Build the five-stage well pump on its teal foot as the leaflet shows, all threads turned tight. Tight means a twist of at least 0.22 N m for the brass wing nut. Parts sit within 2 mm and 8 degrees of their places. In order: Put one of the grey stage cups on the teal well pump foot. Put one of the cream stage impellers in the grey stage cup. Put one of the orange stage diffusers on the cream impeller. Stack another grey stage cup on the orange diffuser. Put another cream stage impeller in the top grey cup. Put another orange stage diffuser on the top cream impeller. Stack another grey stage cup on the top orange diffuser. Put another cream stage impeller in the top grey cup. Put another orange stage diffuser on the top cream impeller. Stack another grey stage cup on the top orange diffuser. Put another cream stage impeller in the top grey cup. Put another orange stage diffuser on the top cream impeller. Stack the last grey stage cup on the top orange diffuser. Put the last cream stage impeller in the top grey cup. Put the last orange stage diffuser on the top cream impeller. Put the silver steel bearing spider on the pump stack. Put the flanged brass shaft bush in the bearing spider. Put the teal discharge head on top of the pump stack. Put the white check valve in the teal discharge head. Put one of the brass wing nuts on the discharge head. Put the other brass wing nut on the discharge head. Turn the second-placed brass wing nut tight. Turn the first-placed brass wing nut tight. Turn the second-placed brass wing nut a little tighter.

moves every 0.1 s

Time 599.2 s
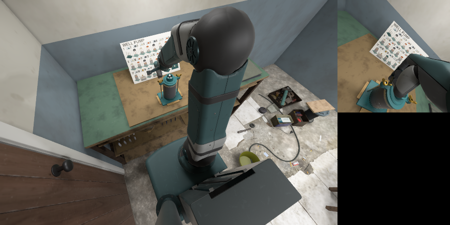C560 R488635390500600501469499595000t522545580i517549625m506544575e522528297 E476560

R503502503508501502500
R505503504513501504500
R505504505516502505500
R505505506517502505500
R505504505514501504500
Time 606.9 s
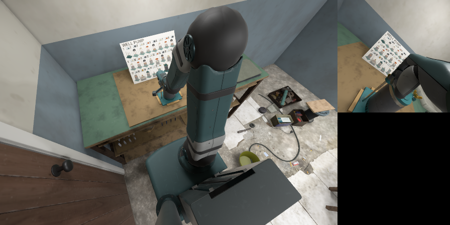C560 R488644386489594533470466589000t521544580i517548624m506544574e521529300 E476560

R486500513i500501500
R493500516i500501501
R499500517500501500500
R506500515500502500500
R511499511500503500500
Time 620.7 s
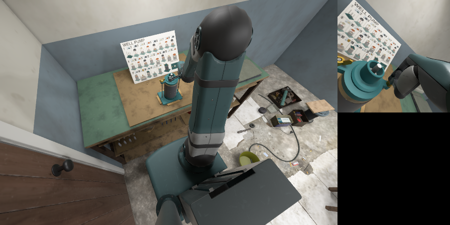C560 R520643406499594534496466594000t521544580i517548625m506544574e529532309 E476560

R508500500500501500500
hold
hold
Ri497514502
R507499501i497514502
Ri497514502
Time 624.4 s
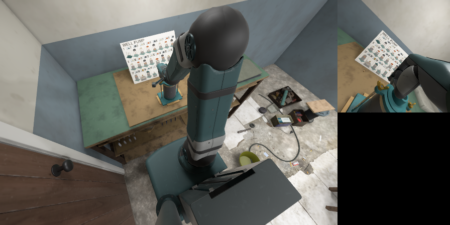C560 R490639394490594533473466590000t521544580i517547624m506544574e522530301 E476560

R501514500
R501512500
R504508498500501500500
R507503497
R509500495500501500500
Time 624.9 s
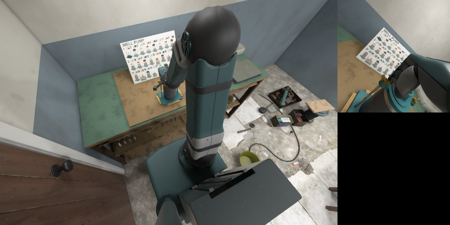C560 R492644394491594533474466590000t521544580i517547624m506544574e521531305 E476560

R508499494500501500500
R506500492
R504500490
R503499491500500500500i501496499
hold
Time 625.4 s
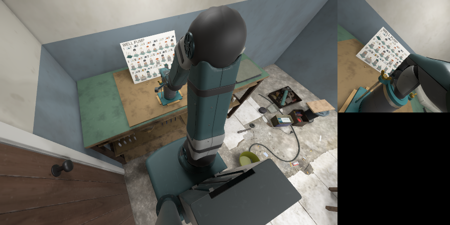C560 R494644391491594533475466591000t521544580i516555626m506544574e522530302 E476560

R502500496
hold
Ri501491497
Ri501490497
Ri501489497
R500500495i501488496
R499500493i502487496
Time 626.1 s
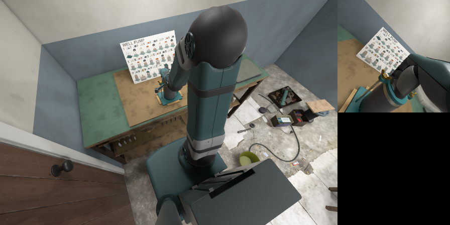C560 R494644390491594533475465591000t521544580i516554626m506544574e522530301 E476560

R499500492i502486495
Ri502485495
Ri503485494
Ri503484494
Ri503484494
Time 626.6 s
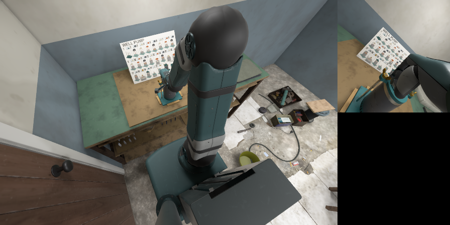C560 R494644389491594533475465591000t521544580i518552626m506544574e522530301 E476560

Ri502485494
Ri501483493
R498500494500499500500i501482493
R498500493
R497500492i498483492
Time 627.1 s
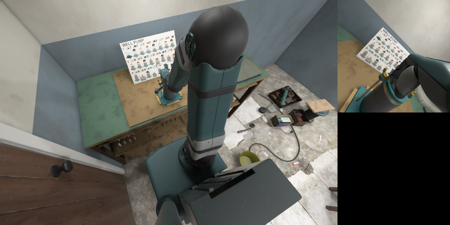C560 R494644389490594534475465590000t521544580i519550625m506544574e522530301 E476560

Ri501482492
hold
hold
R500500498i504482492
R501499502499500499500i504481492
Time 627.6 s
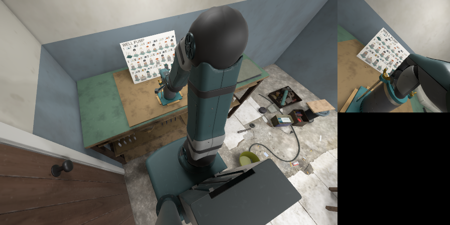C560 R494644389491594533475465590000t521544580i517548624m506544574e522530301 E476560

R500492503i504482492
R495483500499499500500i504485493
R482478491498496500500i504486493
R469477483497492499500i503490495
R462477480496490498500i500501501
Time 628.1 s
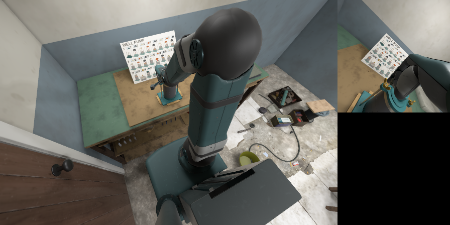C560 R486635386490595529468469589000t520543581i519538621m506544574e523528294 E476560

R460477479496489499500i499505502
R461478479496489499500i499505502
R463481480496490499500
R472486486497493499500
R482492491498495500500i500502501
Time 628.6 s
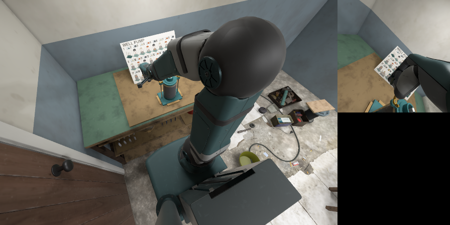C560 R470626377488597522453475585000t521544580i518544623m506544574e525526284 E476560

R490495495
R494497497i500502501
R497499498500499500500i499502501
hold
hold
hold
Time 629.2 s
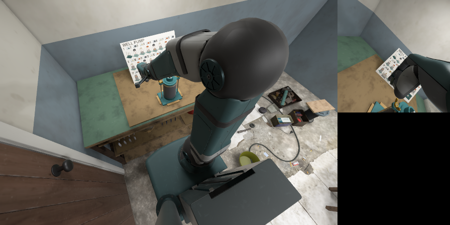C560 R468625376488597521452475584000t521544580i517548624m506544574e525526283 E476560

Rt500500502i500503501
Rt499498518i499517504m500501511
Rt497481538i500532504m499510531
Rt496458541i503549500m498538547
Rt496447526m498559539
Rt498461509i502525497m499553521
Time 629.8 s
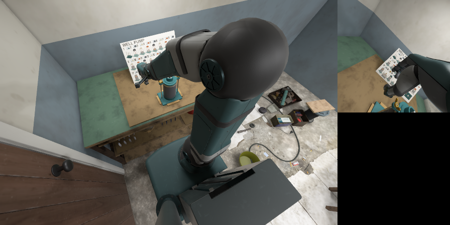C560 R467625376488597521452475584059t517510625i519592628m504575622e525526283 E476560

Rt499479499i502514496m500528503
Rt499492498i502507498m500511499
hold
hold
hold
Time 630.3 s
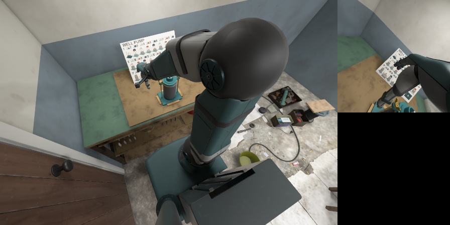C560 R468625376488597521452475584096t515488623i521606624m504606625e525526283 E476560

hold
hold
hold
hold
hold
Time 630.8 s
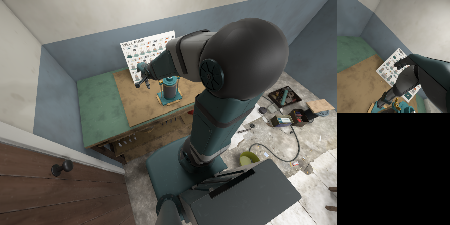C560 R468625376488597521452475584096t515488623i521606624m504606625e525526283 E476560

done
